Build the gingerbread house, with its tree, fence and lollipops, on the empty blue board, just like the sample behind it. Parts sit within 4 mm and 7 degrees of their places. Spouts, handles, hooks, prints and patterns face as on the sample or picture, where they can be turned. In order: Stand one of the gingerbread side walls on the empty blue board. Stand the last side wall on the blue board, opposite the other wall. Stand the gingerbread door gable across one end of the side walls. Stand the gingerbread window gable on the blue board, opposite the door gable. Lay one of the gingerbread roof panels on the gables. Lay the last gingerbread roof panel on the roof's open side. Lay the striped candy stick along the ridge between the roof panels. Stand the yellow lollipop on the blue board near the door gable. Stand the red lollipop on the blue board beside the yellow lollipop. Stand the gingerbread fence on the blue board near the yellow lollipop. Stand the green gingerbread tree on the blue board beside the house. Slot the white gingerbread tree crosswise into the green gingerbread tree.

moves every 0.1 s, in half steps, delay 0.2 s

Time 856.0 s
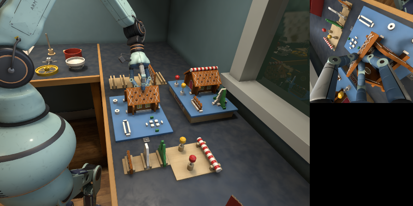C536 R491602420517579441477561575014t500480646i508507646m488507645e432488423

Ri509503501m493504501
hold
hold
R500498500510500502500
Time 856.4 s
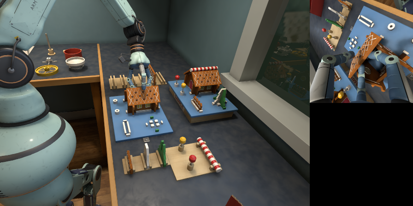C536 R491602420517579441477561575037t500473646i523514646m478513646e432488423

R502494502526502505500
R500494502535504509500
R500498502537502511500
R499500504531500508500
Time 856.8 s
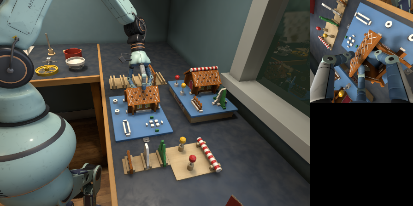C536 R491602420513588453476548584038t500473646i524514647m477514646e430485418

R499498506521500506500m499500500
R499496504513500505500
R499494504
R499494506
